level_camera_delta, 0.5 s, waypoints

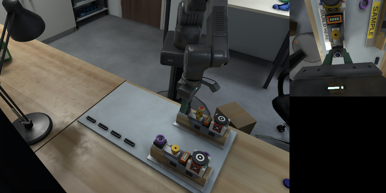R 170 573 591, 0 100 0, -57 0 -82, 31. Base. Camera 1425, 1 66 75, 100 -2 0

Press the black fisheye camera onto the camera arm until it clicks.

R499520502500500500469 B500500500
